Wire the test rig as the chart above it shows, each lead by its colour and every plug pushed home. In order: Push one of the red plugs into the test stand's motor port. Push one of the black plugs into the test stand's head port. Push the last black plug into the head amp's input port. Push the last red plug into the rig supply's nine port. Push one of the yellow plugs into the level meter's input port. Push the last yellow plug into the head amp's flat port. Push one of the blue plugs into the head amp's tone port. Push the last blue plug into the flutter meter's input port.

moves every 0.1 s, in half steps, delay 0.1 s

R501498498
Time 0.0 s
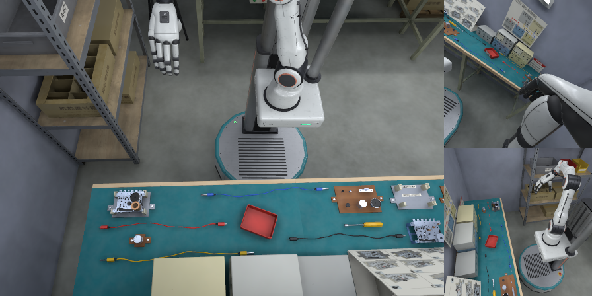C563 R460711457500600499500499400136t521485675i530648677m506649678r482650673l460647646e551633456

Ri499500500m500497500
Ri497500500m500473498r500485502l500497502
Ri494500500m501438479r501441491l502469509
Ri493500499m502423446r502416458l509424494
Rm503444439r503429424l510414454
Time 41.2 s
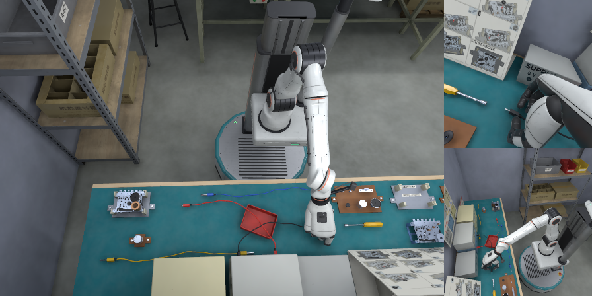C563 R613794306527596507495509401011t524544655i525590656m509561605r486557594l470556584e579681425

R501506502t500505500i500495500
R499506502
Rt500503500i500496501
R499506504t500502500i500496501
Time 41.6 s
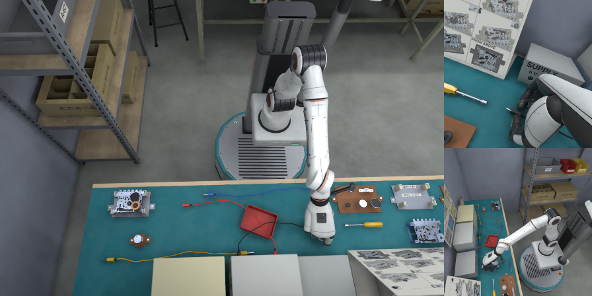C563 R613795305527596506495508400004t524548655i525586656m509561605r486557594l470556584e579681424

Rt500502500i500496501
Rt500503500i500495501
Rt500504500i500495501
Rt500504500
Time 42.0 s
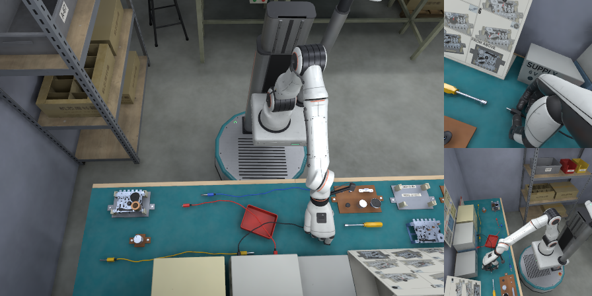C563 R613795305527596506495507400000t524550655i526582657m509561605r486557594l470556584e579681424

R500504506t501503498i501497498m500501500r500500499
R499494504m500501498r500500498l500500498
R495476504502502499500t501504498i501495498m500501497r500501497l500500497
R473454499502508499500t500503499m500500497r500501497
R449442498506516498500t500503499m500500497r500501497l501501498
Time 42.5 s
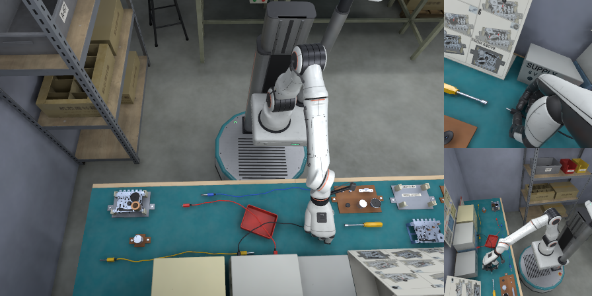C563 R613793305527596506494508401000t525552654i526581656m509562603r486557592l470556583e579681425

R424444496507524496500t500504498i501495498l501501498
R405450494509530495500t500505498m500500498r500500498
R396460492510532497500t500506497i501494497m500500498r500500498l500500498
R394468493508530498500m500500498
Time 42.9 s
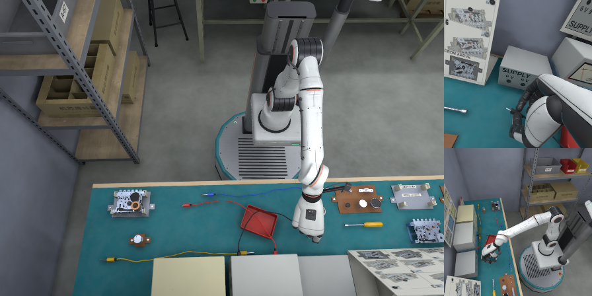C563 R598781304531595506477513403000t525552654i526580657m509562600r486558589l470557580e577679430

R398476493508530498500
R400482493508534500500t501508497i501492496m500500498r499501498
R403490494508536500500
R400492493508536500500t501509496m500500498l500501499
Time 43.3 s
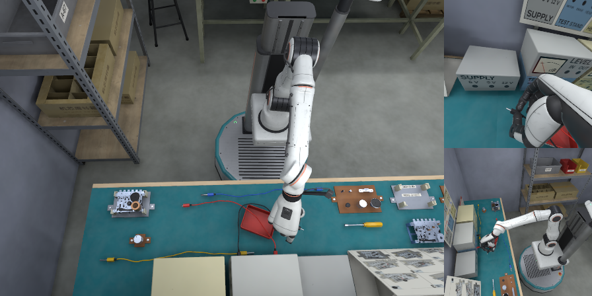C563 R576776302535594503455520413000t525553654i526580656m509562598r486558587l470556579e574679430

R398496493506536500500i502491496r500500498l501501498
R398498493506536500500
R396502494504538501500t501510495i502490494m500500498
R398504493505538503500
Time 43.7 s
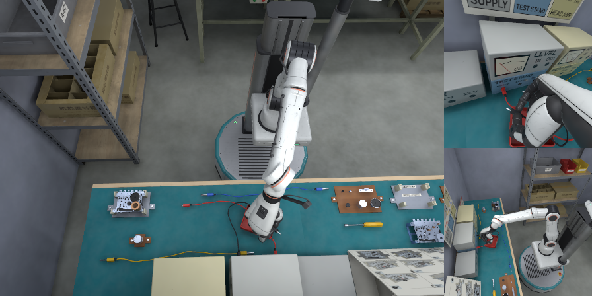C563 R554775300537593498434525429000t525553655i526579657m509562596r486559585l470557577e571680426

R400510493505538503500t501512494i502489493r500501499l500500499
R400512493503538503500
R401516495501538504500t501513494i502488493m500501499r500501498l500501499
R405520494501538504500
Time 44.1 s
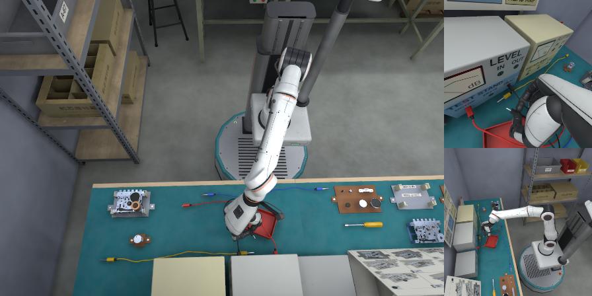C563 R532777298535593491417527452000t525553655i526580657m509562594r486559584l469557576e567683419

R407524493501536504500t502514493i503486492m500501498l501501499
R409526494501536504500
R415526495499536504500t502515492i503485491m500500498r500501498l500500499
R426526496500532506500
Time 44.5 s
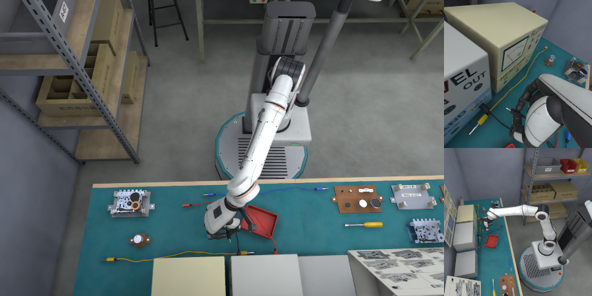C563 R514781296531593483407526473000t525553655i527579657m509563593r486560583l469558575e561686412

R447518496500522506500
R468512499499514504500t501517491i502484490m500500499r499500499l501501499
R487504499499508502500
Rt502516492i503484491m500501498r500501498l500501498
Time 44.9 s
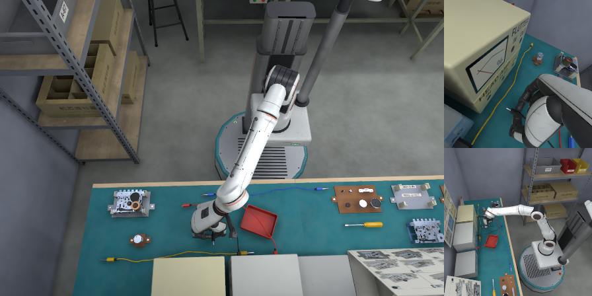C563 R499787294525594477403524494000t525553655i526579657m509563591r486560581l469559574e557690406

R501498502501500502500t501511495i502488494m500501498r500501497
Rt501508496i502492495m500501498l500500498
hold
R502498499l501500500
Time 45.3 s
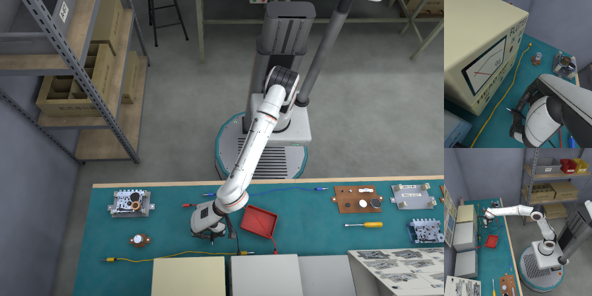C563 R498787294524594477403524495000t525553655i526579657m509564589r486561579l468560572e557690406

R501498489r500501500
R502500477
R503500460502502499500
R505498451t501509496i501491495
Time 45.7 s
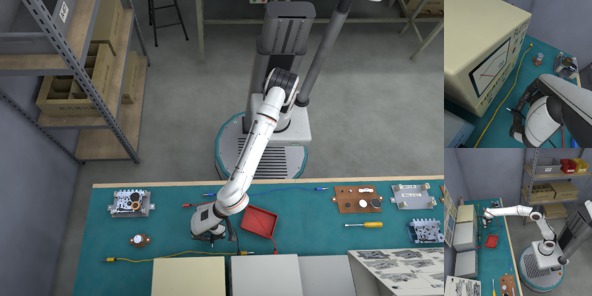C563 R499787292524594477403524495000t525553655i526580657m509565589r486561579l469560572e556691404

R505498457
R501498468t501511495i502489494
R500498479t502512494i503487493
R500498485t502514493i503486492
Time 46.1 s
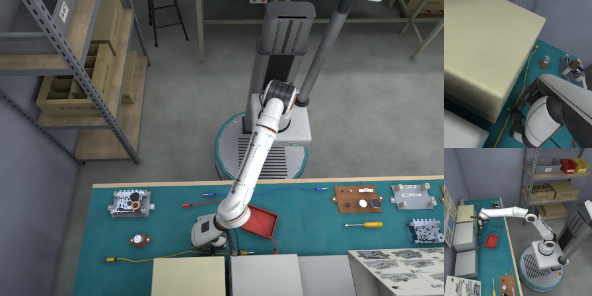C563 R499787282524595478403524496000t525553655i526580657m509565588r486562579l469560572e555697396

R502498491t501510495i502489494
R501498496t501508496i501492495
Rt501510495i501490494
Rt501512495i502488493
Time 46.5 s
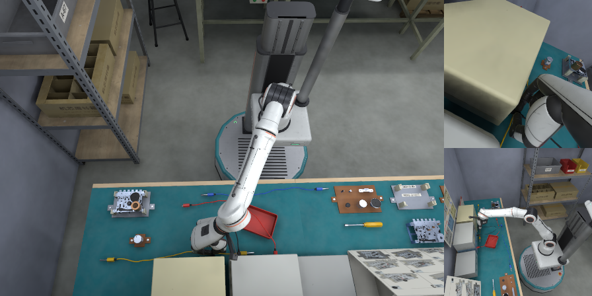C563 R499787280524594478403524496000t525553655i526579657m509565588r486562579l469560572e554698395

Rt502514494i503487492
Rt502512495i503488493
R500498500t502514493i503486491
R501498496t502516492i502484490
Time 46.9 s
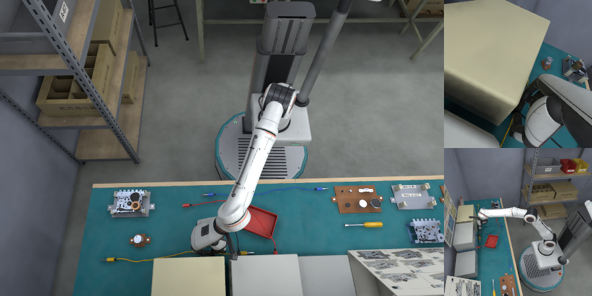C563 R499787280524594478403524496000t525553655i527580657m509565588r486562579l469560572e554698395

R502496491t502518491i502482489
R502496485
R501498481
R502496479t504517491
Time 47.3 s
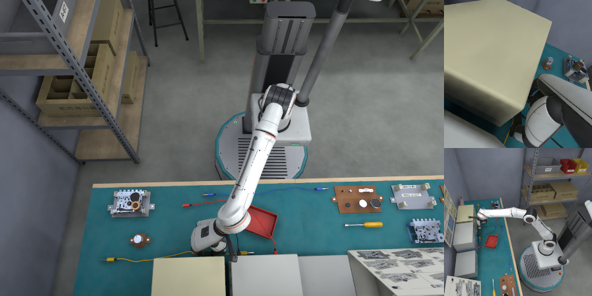C563 R499787278524594478403524496000t524553655i527579657m509565588r486562579l469560572e554699393

R502496477
R502496477t506517491
R501496483
R503496487
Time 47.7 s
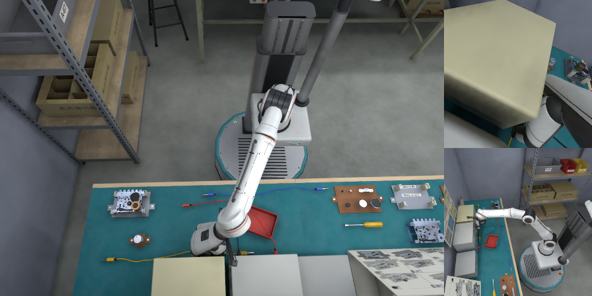C563 R499787276524594478403524497000t520553654i527579657m509565588r486562579l469560572e553701391

hold
hold
R502496493t504509496i501491495
R501496498t501500500i500499500
R501496502t500499500i500501500
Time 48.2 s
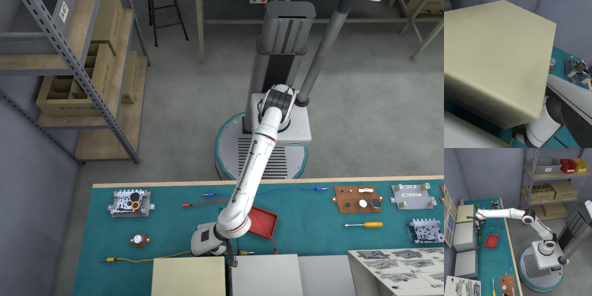C563 R499787275524594477403524497000t519553654i527579657m509565588r486562579l469560572e554701391

R501494512t500498500i500502500
R500482531t500498500i500503500
R498466552t500497500i500503500
R497454571t502492500i499509499m500498506r500498505l501498505
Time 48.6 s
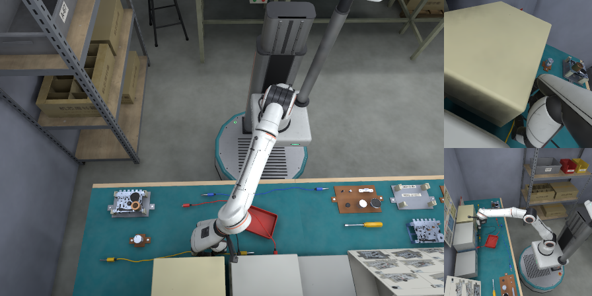C563 R499785279524594477403524496001t519551654i527582657m509565588r486562579l469560572e554699394

R497454578t503493500i498507499m500499508l500498504
R499466563t504495500m500499508r500497510l501497508
R500480537m500500509r500499506l500499505
R500492516m500499508r500500505l500500504
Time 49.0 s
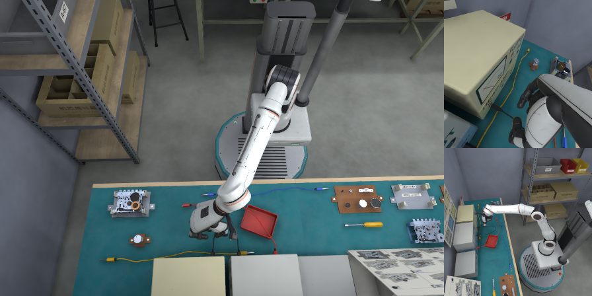C563 R499777293524594476403524496011t522544654i525589656m509563596r486559585l469557577e558689407

R500496506m499499507r500500503l500500502
Rm499500503r500500503l501500502
Rm500500502l501500502
R502500499r500499502l501500502
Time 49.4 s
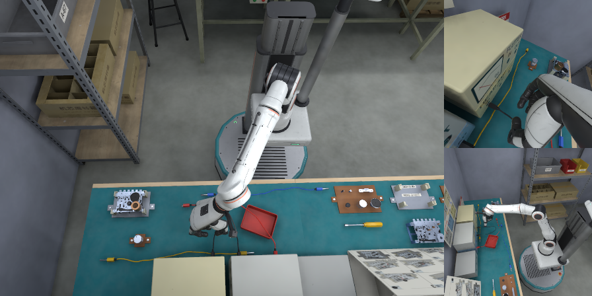C563 R499776295524594477403524496011t524543654i525590656m508562605r486558591l469557582e558689408

R503508487
R503520472498500499500r500499502l500499501
R503534460496502499500l500499501
R503542453496502499500
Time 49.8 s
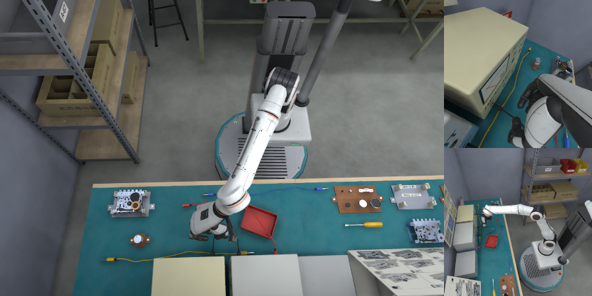C563 R499780290525594477403524496011t524543654i525590656m509562605r486557593l469556584e557690405

R504536463
R503524481
R502512491
R501508496
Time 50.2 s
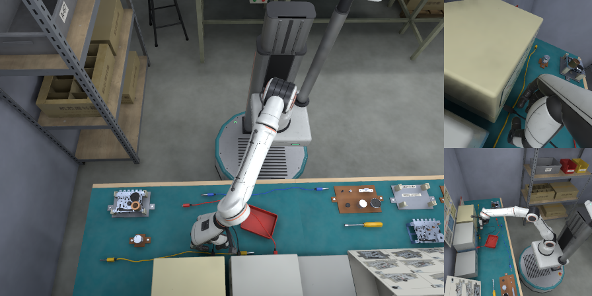C563 R500787283525594476403525496011t524543654i525590656m509562606r486557594l469555584e555695398

R499504498498500501500
hold
hold
Rt501503500i500497500
Rt501505500i500495500
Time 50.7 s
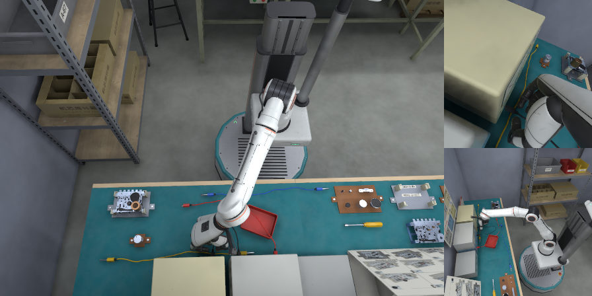C563 R500788282525594475403525496011t524543654i525590656m509562606r486557594l469555584e555696398

hold
Ri500495500
Rt499502500i500495500
Ri500495500
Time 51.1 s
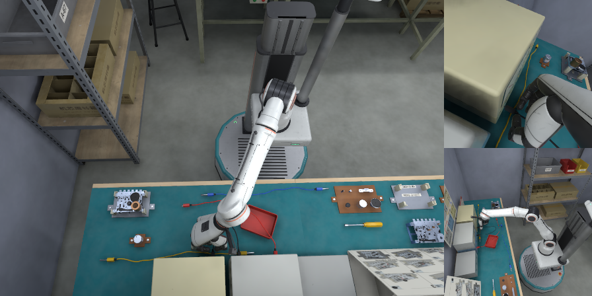C563 R500788282525594475403525496004t525548654i525585657m509562606r486557594l469555584e555696398

Rt500503500i501495500
Rt500503500i500495500
Rt500504500i500495500
Rt500504500i501495500
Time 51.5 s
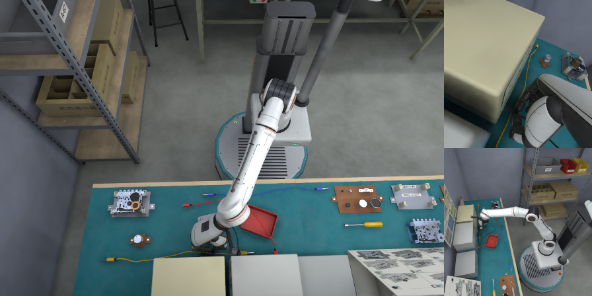C563 R500788282525594475403525496000t524551654i526579657m509562605r486557594l469555584e555696398

Rt500504500i501495499
Rt501500500i500500499
Rt501507497i501492496m500500498r500500498l501500499
Rt502514493i503486492m500499495r500500496l501501496
Rt503519490i504481489r500500496
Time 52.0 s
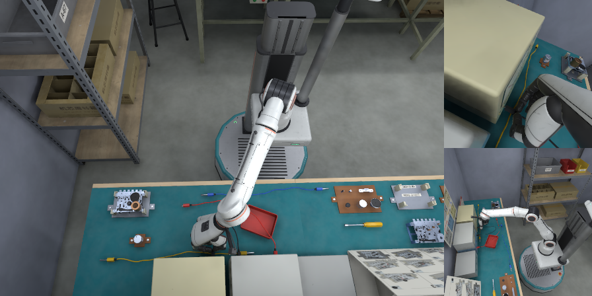C563 R499788283525594475403525496000t524553655i526577657m509562605r486557594l470555584e555696398

Rm500500495r500500496l501501496
Rt502515492i501485491m500500495r500500496l501501497
Rt502512494i502488493r500500496l500501497
Rt502509495i502491495m500500496r500501496l500501497
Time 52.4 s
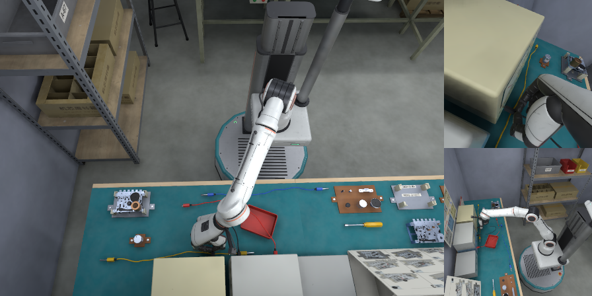C563 R499788283525594475403525496000t524555654i527574656m509561598r486557588l470557579e555696398

Rt501506497i501493497m500501497r499501497
R503498497t501503498i501496498m500501499r499502499
R504498493m500500503r499501502l500499502
R504496486
